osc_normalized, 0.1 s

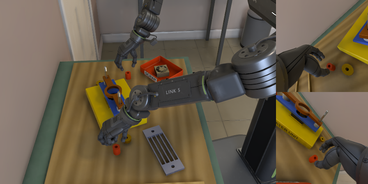R 532 -213 74, 0 0 -100, 100 9 0, 36, tips 13 16 104, 20 64 106, 6 64 105, -8 34 55, -18 33 50. L 652 150 74, 0 0 -100, -99 14 0, 35, tips 13 -15 105, 20 -63 105, 5 -63 106, -8 -34 55, -18 -33 49. Base. Camera 699 706 757, -16 -73 -66, -97 24 -3

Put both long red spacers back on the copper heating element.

[-0.002, 0.001, -0.008, 0.000, 0.000, 0.000, 0.12, 0.000, 0.000, 0.000, 0.000, 0.000, 0.000, 0.000, 0.000, 0.000, 0.000, 0.000, 0.000, 0.000, 0.000, 0.000, -0.001, -0.001, -0.007, 0.000, 0.000, 0.000, 0.12, 0.000, 0.000, 0.000, 0.000, 0.000, 0.000, 0.000, 0.000, 0.000, 0.000, 0.000, 0.000, 0.000, 0.000, 0.000, 0.000, 0.000, 0.000]
